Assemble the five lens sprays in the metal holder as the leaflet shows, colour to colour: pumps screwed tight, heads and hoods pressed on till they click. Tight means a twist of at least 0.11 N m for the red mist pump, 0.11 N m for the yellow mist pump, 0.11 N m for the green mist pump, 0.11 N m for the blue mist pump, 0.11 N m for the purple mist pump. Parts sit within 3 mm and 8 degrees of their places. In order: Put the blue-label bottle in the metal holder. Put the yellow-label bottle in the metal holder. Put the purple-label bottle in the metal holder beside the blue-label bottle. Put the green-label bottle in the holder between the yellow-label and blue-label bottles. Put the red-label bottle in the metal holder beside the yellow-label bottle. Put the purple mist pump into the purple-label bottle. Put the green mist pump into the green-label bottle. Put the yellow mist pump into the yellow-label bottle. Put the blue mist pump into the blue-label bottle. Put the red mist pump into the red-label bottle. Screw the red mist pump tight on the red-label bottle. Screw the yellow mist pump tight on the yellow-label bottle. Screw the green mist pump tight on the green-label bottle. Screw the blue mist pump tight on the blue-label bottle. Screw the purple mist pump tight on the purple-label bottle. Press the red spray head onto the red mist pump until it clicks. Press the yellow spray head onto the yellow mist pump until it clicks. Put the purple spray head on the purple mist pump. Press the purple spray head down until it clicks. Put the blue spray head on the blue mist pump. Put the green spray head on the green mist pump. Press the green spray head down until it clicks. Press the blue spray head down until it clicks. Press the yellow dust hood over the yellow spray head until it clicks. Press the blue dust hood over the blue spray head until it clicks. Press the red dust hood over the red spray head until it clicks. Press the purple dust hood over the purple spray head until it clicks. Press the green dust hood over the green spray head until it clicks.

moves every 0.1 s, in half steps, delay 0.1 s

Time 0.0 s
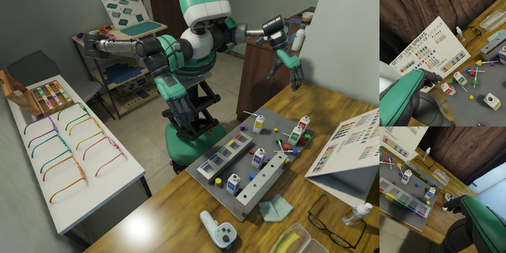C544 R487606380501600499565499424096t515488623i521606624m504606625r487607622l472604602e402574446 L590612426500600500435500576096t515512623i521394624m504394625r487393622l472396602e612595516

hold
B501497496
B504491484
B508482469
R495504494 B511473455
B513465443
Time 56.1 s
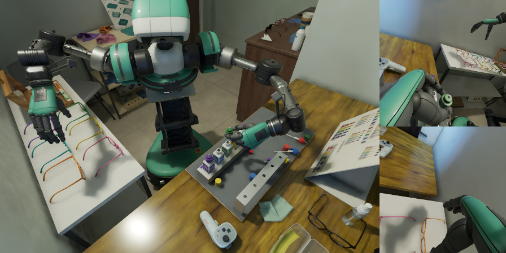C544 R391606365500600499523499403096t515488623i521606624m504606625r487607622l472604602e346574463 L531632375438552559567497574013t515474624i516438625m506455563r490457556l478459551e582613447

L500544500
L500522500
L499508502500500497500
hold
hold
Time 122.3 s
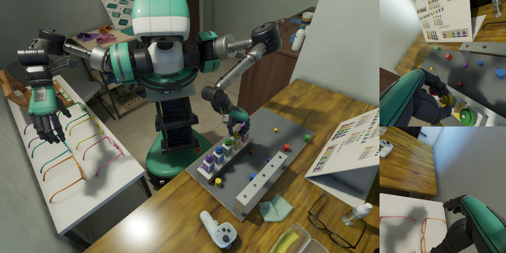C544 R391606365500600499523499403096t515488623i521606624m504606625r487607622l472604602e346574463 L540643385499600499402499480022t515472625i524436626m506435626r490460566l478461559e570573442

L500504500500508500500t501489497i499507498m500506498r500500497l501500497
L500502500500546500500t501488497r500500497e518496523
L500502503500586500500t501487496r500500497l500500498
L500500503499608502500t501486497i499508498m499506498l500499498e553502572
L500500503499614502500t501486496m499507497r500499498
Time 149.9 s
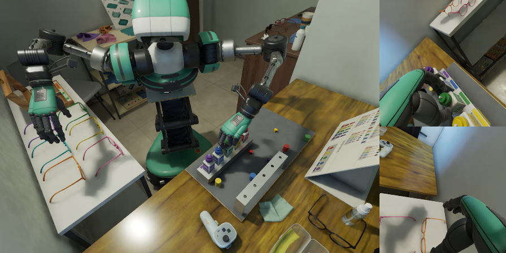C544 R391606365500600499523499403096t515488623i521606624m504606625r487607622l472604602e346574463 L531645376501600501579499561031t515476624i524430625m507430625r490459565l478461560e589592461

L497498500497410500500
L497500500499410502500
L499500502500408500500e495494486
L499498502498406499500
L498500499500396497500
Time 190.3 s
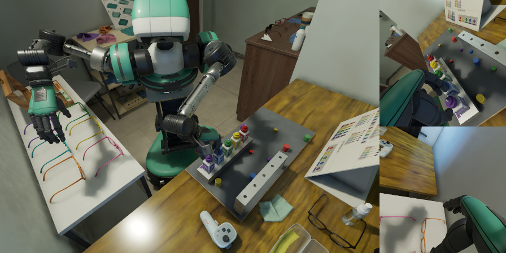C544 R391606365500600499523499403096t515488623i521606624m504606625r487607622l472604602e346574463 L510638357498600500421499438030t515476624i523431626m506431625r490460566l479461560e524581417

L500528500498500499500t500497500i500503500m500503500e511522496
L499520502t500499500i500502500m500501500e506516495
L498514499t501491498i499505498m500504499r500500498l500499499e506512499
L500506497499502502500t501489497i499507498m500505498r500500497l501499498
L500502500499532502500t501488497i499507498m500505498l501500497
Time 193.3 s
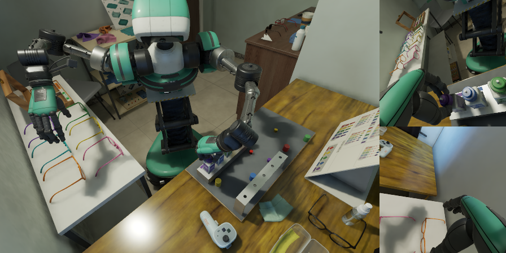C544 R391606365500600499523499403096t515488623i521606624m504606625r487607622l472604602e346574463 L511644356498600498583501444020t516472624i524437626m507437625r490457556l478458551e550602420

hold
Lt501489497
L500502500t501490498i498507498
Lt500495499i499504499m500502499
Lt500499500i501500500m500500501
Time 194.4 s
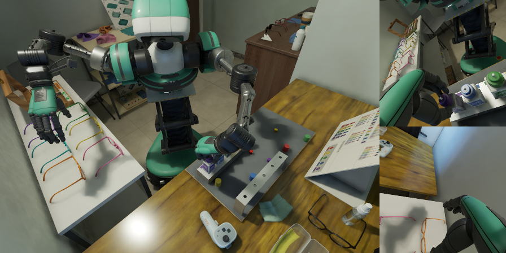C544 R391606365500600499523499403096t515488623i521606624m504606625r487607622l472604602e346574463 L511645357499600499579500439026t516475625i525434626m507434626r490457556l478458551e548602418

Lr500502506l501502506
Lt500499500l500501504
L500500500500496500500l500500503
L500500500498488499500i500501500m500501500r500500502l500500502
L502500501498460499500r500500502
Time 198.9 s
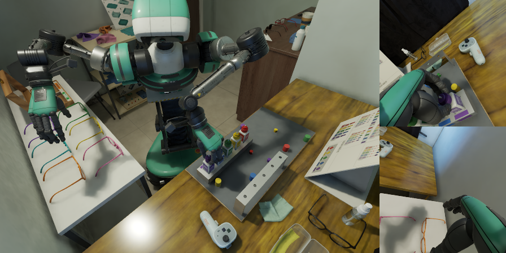C544 R391606365500600499523499403096t515488623i521606624m504606625r487607622l472604602e346574463 L510645357500600500435499576018t516469624i524436625m506435625r490460560l479461555e556573430

L502502501499608502500t501478492m500511496r500499498l500499498e575528551
L504500501499606502500t501479493i498512496
L503500500499600502500t501480493m500510496r499499498l500499499
L504500498500590503500t501481494i498510497r499499499l500499499
L502500497502586501500t501481494m500509497
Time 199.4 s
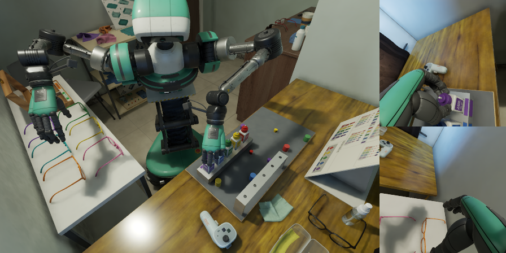C544 R391606365500600499523499403096t515488623i521606624m504606625r487607622l472604602e346574463 L510645357500600500526500597019t515469624i524436625m506435625r490459557l479459552e574580442

L502500497502588501500r500498499l500499499e514580488
L501502498502590501500e502598477
L503504500502596501500
L501502498502604501500
L498502499502612501500
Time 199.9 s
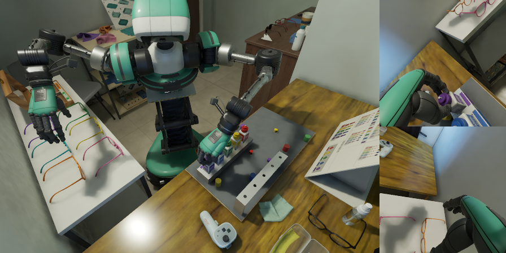C544 R391606365500600499523499403096t515488623i521606624m504606625r487607622l472604602e346574463 L511645357501600499588499547019t515470624i524436625m507435625r490457556l478458551e575599438

L498502499502614501500
L498502499502614501500e397500428
L499502502501610498500
L499500502501576498500
hold
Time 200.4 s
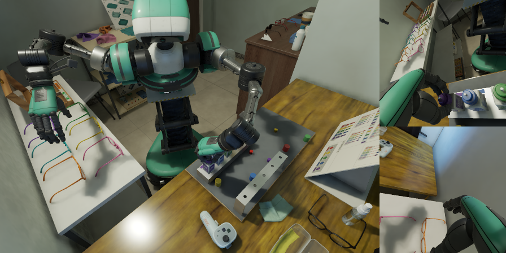C544 R391606365500600499523499403096t515488623i521606624m504606625r487607622l472604602e346574463 L511645356499600498587500451019t515470624i524436625m507435625r490457556l478458551e554602421

L502500501501508498500
L502500501501502498500
hold
hold
Lt501485496i498509498m500508497
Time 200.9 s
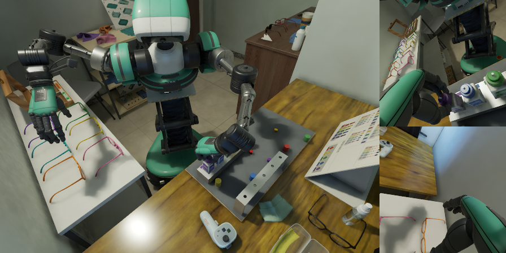C544 R391606365500600499523499403096t515488623i521606624m504606625r487607622l472604602e346574463 L511645357499600499579500439019t515470624i524436625m507435625r490457556l478458551e548602418

Lt500493498i499504499m500503499
Lt500501500i500499500m500499500
hold
Lt500501500i500498500m500498500
Lt500502500i500498500m500498500
Lt500505500i500496500m500495500
Lr500500503l500501501
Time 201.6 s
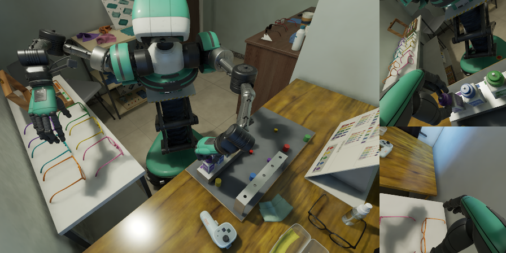C544 R391606365500600499523499403096t515488623i521606624m504606625r487607622l472604602e346574463 L511645357499600499579500439025t515473624i525433626m507432625r490457556l478458551e548602418

Li499498500m500498500r500501504l501502505
Li499499500r500502507l500502504
Lr500501504l501501506
L500498500500494500500r500500503
L500498500500484500500r500500502l501500504
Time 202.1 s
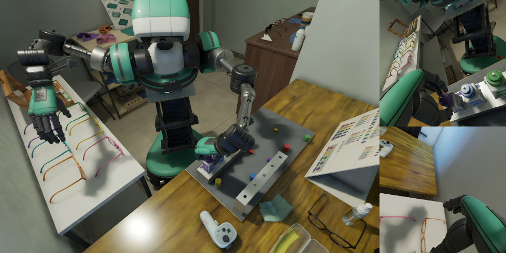C544 R391606365500600499523499403096t515488623i521606624m504606625r487607622l472604602e346574463 L511645357499600499579500439032t515477624i524430626m507429625r490459563l479461557e548602418

L502500501500450500500r500500502l500500502e561498528
L502500501500410500500
L503500502500388500500r500501501e610494570
L500496503499384502500
L499496504499388502500r500501501
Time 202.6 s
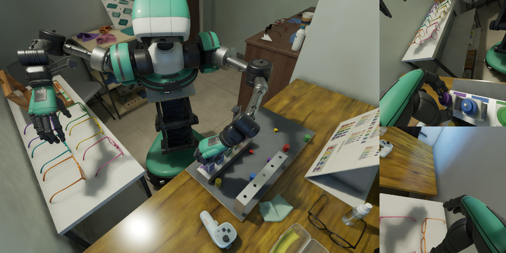C544 R391606365500600499523499403096t515488623i521606624m504606625r487607622l472604602e346574463 L511646356501600500600499501032t515477624i524430626m507429625r490459565l479461560e564602428

L498496503498392503500e558460563
L499496502498398503500
L499496502499406502500e518442533
L498500503499412502500
L497498500499414502500
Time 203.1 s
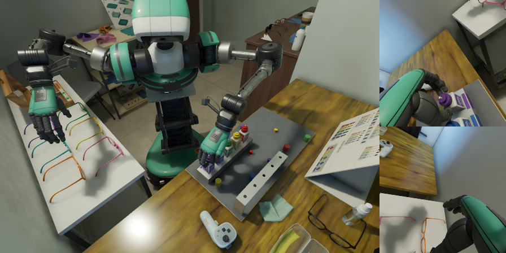C544 R391606365500600499523499403096t515488623i521606624m504606625r487607622l472604602e346574463 L511645357500600501560500580032t515477624i524430626m507429625r490460566l479461560e577592442

L497496500500412500500e477448490
L497498500500406500500
L497498500498396499500e444456461
L498502499501388498500
L500498497501382498500e416470442
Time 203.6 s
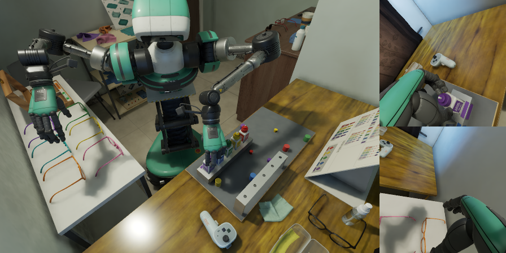C544 R391606365500600499523499403096t515488623i521606624m504606625r487607622l472604602e346574463 L510645358498600500479500598032t515477624i524430626m507429625r490460566l479461560e571580439

L498498499501382498500
L498496499501382498500
L497500500501382498500e403514445
L498500499504382498500
L497500500504382498500
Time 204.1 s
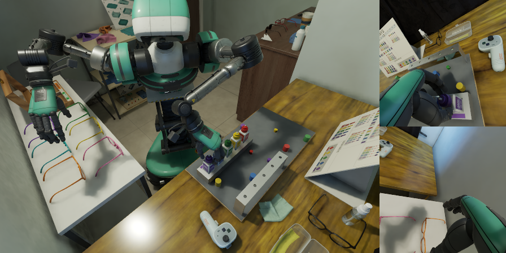C544 R391606365500600499523499403096t515488623i521606624m504606625r487607622l472604602e346574463 L510645357498600499404499529032t515477624i524430626m507429625r490460566l479461560e549578424

L499500502503382500500e418542463
L498500503502396501500
L498500503500440500500
hold
L502500501500498500500
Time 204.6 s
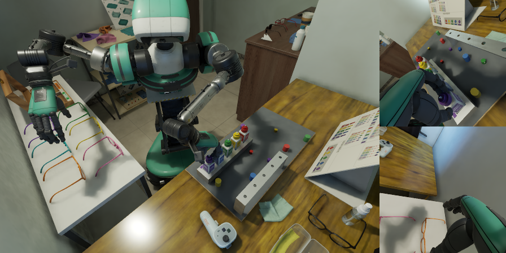C544 R391606365500600499523499403096t515488623i521606624m504606625r487607622l472604602e346574463 L510645357499600499413498452032t515477624i524430626m507429625r490460566l479461560e531587416

hold
hold
L500500500500496500500t500496500i500505500m500504500
L500498500501490498500t500495500i500506500m500505500
Lt500495500i500506500m500505500
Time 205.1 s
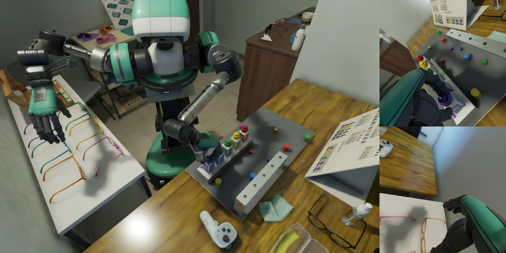C544 R391606365500600499523499403096t515488623i521606624m504606625r487607622l472604602e346574463 L510645357499600499414498449028t515475624i524432626m507432625r490460566l479461560e531587416

L499500502502504501500t500496500i500504500m500505500
L500500500499546502500t500495499i500504499m500503499
L500500500499590502500t501481494i499510497m499508496r500500498l500500498e553454522
L500498503500614500500t503469488i498515494m499513494r500500497
L500498503500620500500t502471488r500500497l501500497
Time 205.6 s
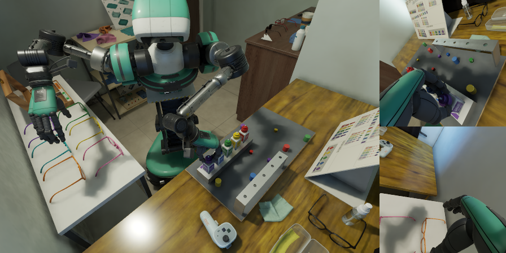C544 R391606365500600499523499403096t515488623i521606624m504606625r487607622l472604602e346574463 L510646357498600500401498488019t516470624i524437626m506436625r490460565l479461559e536584418

L500498503500620500500t502473490i497515495m500513495r500500497e587468545
L500498503500618500500t502474490r500500497l501499498
L500498503500618500500t501475491m500512495r500500497l500500498e593490557
L500502503499618502500t501477492i498513496m499511496r500500497l500500498
L502502501499620502500t501480493i498512496m499510496l500500498e588514563
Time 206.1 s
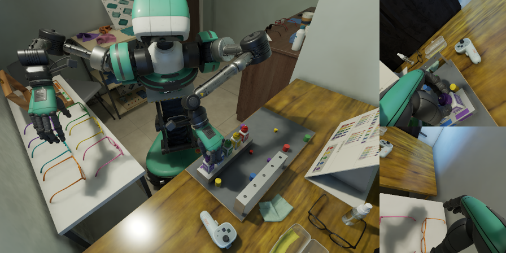C544 R391606365500600499523499403096t515488623i521606624m504606625r487607622l472604602e346574463 L510645357500600501442499582019t516470624i524437625m507436625r490460560l479460555e558577429

L502500501499618502500t501482494i498511497m499509497r500499497l500499498
L502500501499606502500t500483495i498510497m500508497l500499498
L503500500499594502500t500484495l500499498
L504500498500588503500t500485495m500507497r499499499
L504500498502586501500l500499499
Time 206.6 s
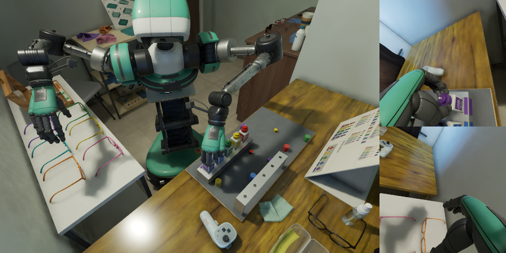C544 R391606365500600499523499403096t515488623i521606624m504606625r487607622l472604602e346574463 L510645358501600500535500594019t516470624i524437626m506436625r490459557l478459552e575583442

L502500497502584501500t500484495r500498499e507566488
L502502497502588501500t500482494m500508497
L503502500502596501500
L500502500502604501500
L501502498502612501500
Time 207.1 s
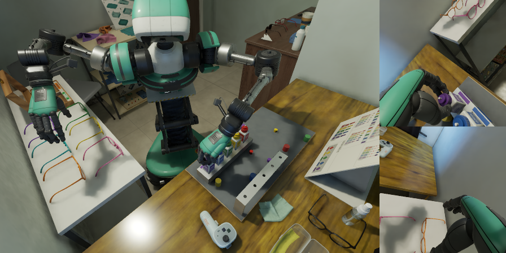C544 R391606365500600499523499403096t515488623i521606624m504606625r487607622l472604602e346574463 L511645357501600499592499539019t515470624i524437626m506436625r490457556l478458551e575598438

L498502499502608501500e420518430
L497502500502584501500t500482494i498512496
L500500500503558500500t498481494
L502500501501546498500t496481494
L502500501501544498500t495481494
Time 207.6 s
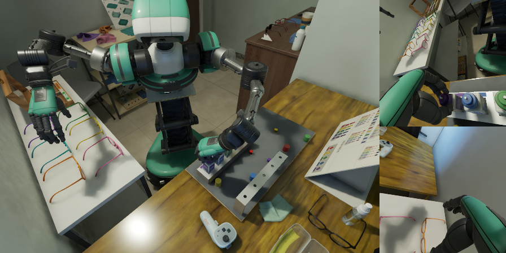C544 R391606365500600499523499403096t515488623i521606624m504606625r487607622l472604602e346574463 L511645357499600499594500465018t519470624i524436626m506438625r490457556l478458551e559603424

L500500500501544498500t494482494
L500500500501540498500
L499500502500524500500
Lt491483494m501506498
hold
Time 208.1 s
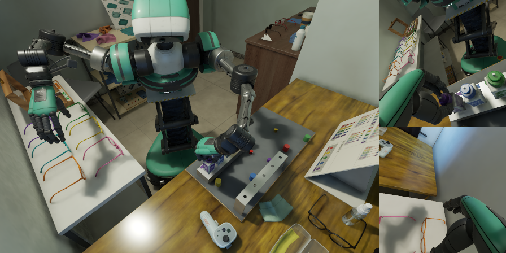C544 R391606365500600499523499403096t515488623i521606624m504606625r487607622l472604602e346574463 L511646357499600499580500440018t521470624i524436626m505438625r490457556l478458551e548603418

hold
Lt494489497i499508498m501504499
Lt498497500i500502500m500501500
Lt500501500i500499500m499500500
Lt500501500i500498500m499499499
Lt499502499i500497499m500498499
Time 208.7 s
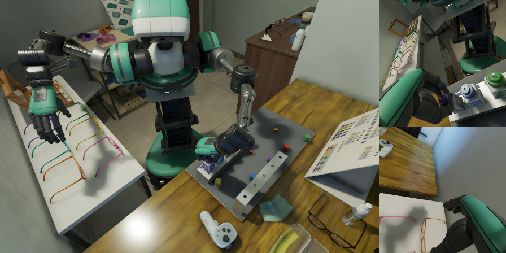C544 R391606365500600499523499403096t515488623i521606624m504606625r487607622l472604602e346574463 L511645357499600499580500439020t521471625i524436626m505436626r490457556l478458551e548603418

Lt499502500i500497500m500498500
L500498500t498507500i500493500m501493500r500501502l500501501
Lt496506500m501493500r500503503l500500503
Lr500502506l500501503
Lt497502500r500501504l501502506
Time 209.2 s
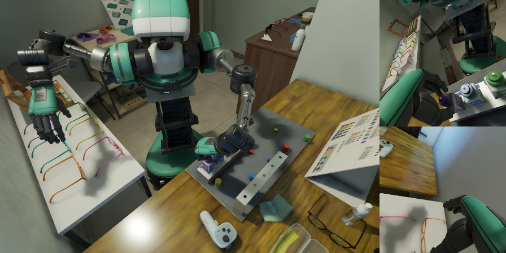C544 R391606365500600499523499403096t515488623i521606624m504606625r487607622l472604602e346574463 L511646357499600499579500439033t519477624i524429626m506430625r490459558l478459552e548603418

hold
Lt498501501r500500502l500500503
L500490500l500500502
L500464500t499500500r500500502e496478499
L500440500r500500502e493466500
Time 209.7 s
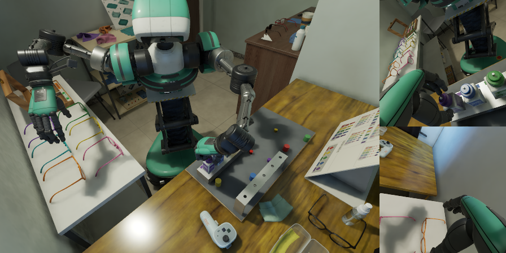C544 R391606365500600499523499403096t515488623i521606624m504606625r487607622l472604602e346574463 L511645357499600499579500439037t515480625i524427626m506428625r490460563l478460558e548602418

L500434500r500500502
L499448502502500501500r500500502
L500472500
L500492500
hold
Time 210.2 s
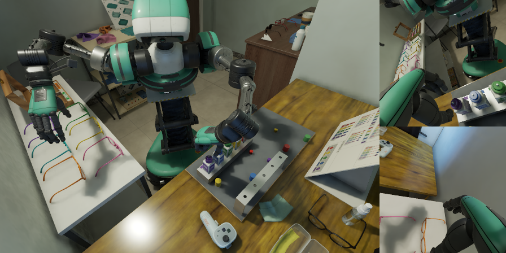C544 R391606365500600499523499403096t515488623i521606624m504606625r487607622l472604602e346574463 L511632357498600500579501439037t515479624i524427626m506428625r490460566l478461559e545596418

hold
B498499499
B490495498
L499498502 B479489497
B471485496
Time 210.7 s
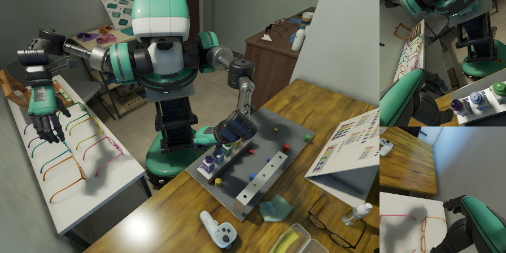C544 R389606367500600500523500403096t515488623i521606624m504606625r487607622l472604602e345574464 L509633358498600500579502439037t515480624i524427626m506428625r490460566l478461559e544596419

B472485496
B482490497
hold
hold
hold
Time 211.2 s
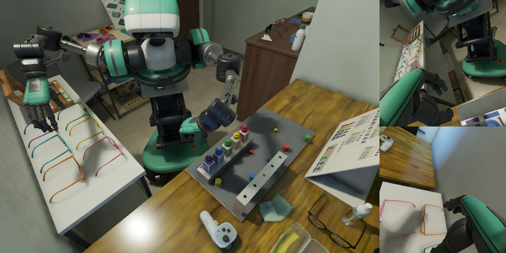C544 R380606377501600499522499402096t515488623i521606624m504606625r487607622l472604602e337574475 L499632367499600500578501438037t515480624i524427626m506428625r490460566l478461559e535596427

hold
hold
hold
hold
hold
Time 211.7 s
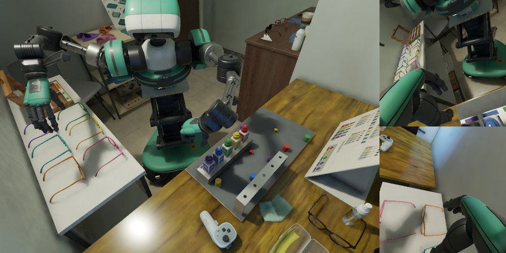C544 R380606377500600499522499402096t515488623i521606624m504606625r487607622l472604602e337574475 L500632366499600500578501438037t515480624i524427626m506428625r490460566l478461559e535596427

hold
hold
L520482507500492500500i500499500m500499501
L543468512500484500500
L577468520500470500500m500499500
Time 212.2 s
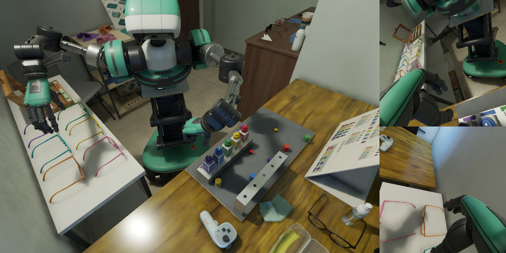C544 R380606376500600499522499402096t515488623i521606624m504606625r487607622l472604602e337574474 L502630367499600500581501441038t515480624i524427626m506427625r490460566l478461559e537596428

L604478528500456500500
L620488533500444500500e617500577
L622494534500438500500e609500591
L622498534500432500500e597506597
L622506534500428500500e585510601
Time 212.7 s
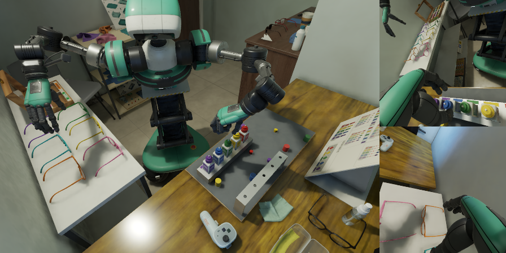C544 R380606376500600499522499402096t515488623i521606624m504606625r487607622l472604602e337574474 L530626374499600499598500483038t515479624i524426626m506426625r490460566l478461559e563595444

L612532531500424500500e573518607
L595560526500422500500e560526607
L570590520500430500500e545530591
L546608512500440500500e529532574
L528606506500454500500
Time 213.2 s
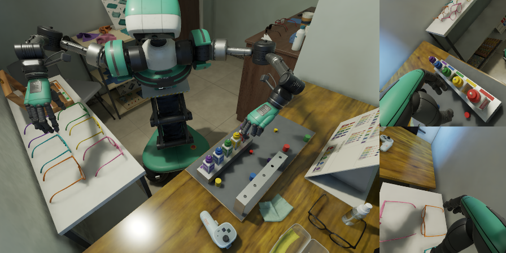C544 R380606377500600499522499402096t515488623i521606624m504606625r487607622l472604602e337574474 L555641381500600499588501547038t515480624i524426626m506426625r490460566l478461559e580600470

L521588506498468499500
L511570506500482497500
L506550502498492499500
L501526498
hold
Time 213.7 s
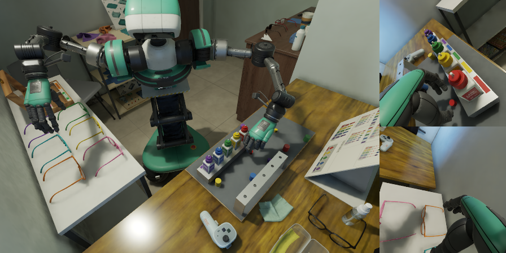C544 R380606376500600499522499402096t515488623i521606624m504606625r487607622l472604602e337574474 L559660381500600499576500565038t515480624i524426626m506426625r490460566l478461559e583606478

hold
hold
L499512502t500495500i500506500m500505500
L500526500
L500532500t500495500i500506500m500505500
L500528500t500496500i500506500m500505500
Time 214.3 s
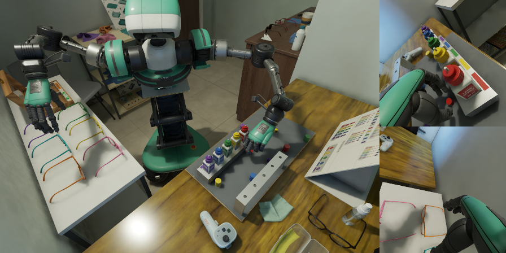C544 R380606376500600499522499402096t515488623i521606624m504606625r487607622l472604602e337574474 L559664381500600499576500565029t515475624i524432626m506431625r490460566l478461559e583607478

L499522502t500496500i500506500m500505500
L499514502t500496500i500506500m500505500
Lt500496500i500506500m500505500
L500500500t500496500i500506500m500505500
Lt500495500i500507500m500505500
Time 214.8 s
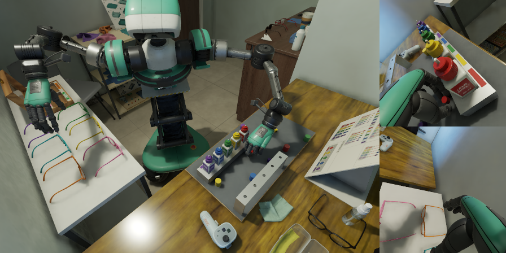C544 R380606376500600499522499402096t515488623i521606624m504606625r487607622l472604602e337574474 L559668381500600499576501565015t515469624i524441626m506438625r490460566l478461559e583609478

Lt500495500i499507500m500505500
Lt500497500i499506499m500505500
L500496500t500496499i499503499m500501499
L500476500t500491497i499503498m500502498r500500498l500500499
L499448502t501486495i499505497m500504497r500500497l501500497e503480500
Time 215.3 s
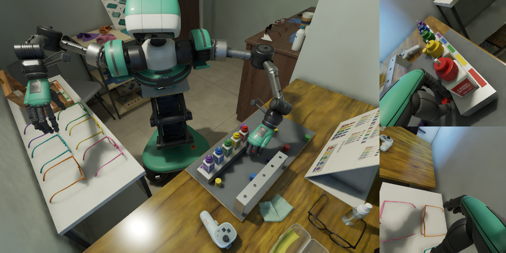C544 R380606376500600499522499402096t515488623i521606624m504606625r487607622l472604602e337574474 L559667381500600499576500565008t515467625i524446626m506442626r490460566l478461559e583608477

L498414506t501488496
L493392512503502500500i498507498m500507498r500500497l501499497
L486384522503504500500m500507497r500500497
L479390534500506500500l500500498
L473414547m499507497r499500497l500500498
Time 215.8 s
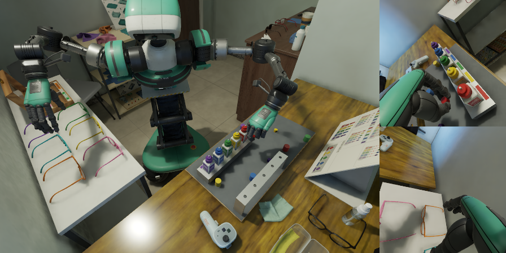C544 R380606376500600499522499402096t515488623i521606624m504606625r487607622l472604602e337574474 L557643385501600500578500563006t515465624i524447626m507442625r491460561l479460555e583603480

L469444552502502501500
L474482541502502501500t502488497r500499497l500499498
L486510525
L496516509
Lr499499499l500499498
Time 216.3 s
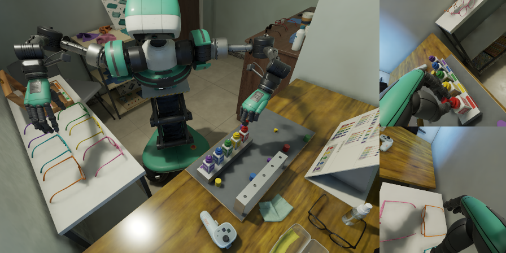C544 R380606376500600499522499402096t515488623i521606624m504606625r487607622l472604602e337574474 L551635395500600499579500562006t515465624i524447626m506442625r490459557l479459552e585601488

hold
hold
L496504502498500503500r500499499
L495508504494500505500
L498510503494500505500
L499508502
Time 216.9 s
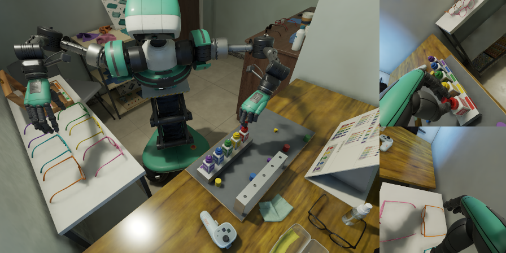C544 R380606376500600499522499402096t515488623i521606624m504606625r487607622l472604602e337574474 L550636395498600497579503562006t515465625i524447626m506442625r490458556l478458551e585602490

L500506500
L500506500
hold
hold
hold
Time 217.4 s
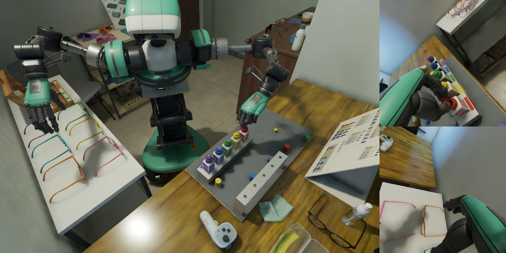C544 R380606376500600499522499402096t515488623i521606624m504606625r487607622l472604602e337574474 L550638395497600496579505561006t515465625i524447626m506442625r490458556l478458551e585603491

hold
Lt501486495r500499500
L500504500t502483494i498509497m500509496
L499508502i498509496
L499512502t502483494
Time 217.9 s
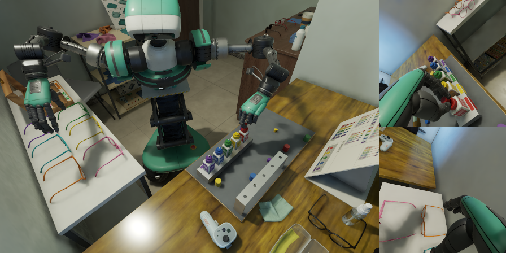C544 R380606376500600499522499402096t515488623i521606624m504606625r487607622l472604602e337574474 L550638395497600496579505561005t515465624i524447626m506442625r490457556l478458551e585603491

L500516500
L500520500
L500522500
L501500498
hold
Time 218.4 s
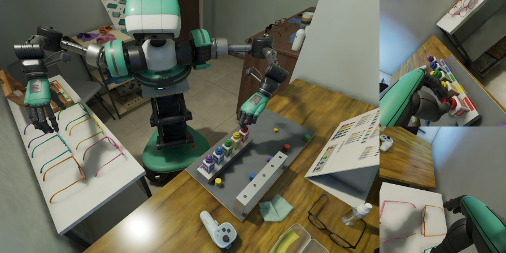C544 R380606377500600499522499402096t515488623i521606624m504606625r487607622l472604602e337574474 L550639395497600495579505562005t515465624i524448625m506443625r490457556l478458551e585603491

hold
hold
hold
hold
L499500502t501489497i499504499m500506498
